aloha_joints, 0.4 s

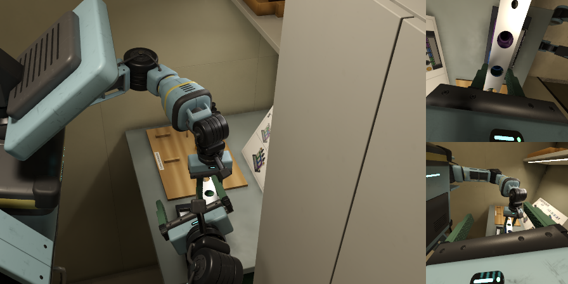R joints 50 36 -16 121 -62 66 -55, 370 -92 410, -8 99 -7, 94 10 34, 110. L joints 103 38 -98 103 -91 83 -24, 461 167 166, 0 0 -100, -100 -2 0, 39. Torso joints 495. Base. Camera 282 -795 1081, 15 78 -60, 98 -17 2
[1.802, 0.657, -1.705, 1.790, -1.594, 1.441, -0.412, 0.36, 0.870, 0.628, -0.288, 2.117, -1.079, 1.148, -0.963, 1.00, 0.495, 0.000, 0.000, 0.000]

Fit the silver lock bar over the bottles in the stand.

[1.793, 0.641, -1.706, 1.781, -1.597, 1.432, -0.409, 0.27, 0.866, 0.628, -0.289, 2.116, -1.079, 1.149, -0.966, 1.00, 0.496, 0.000, 0.000, 0.000]
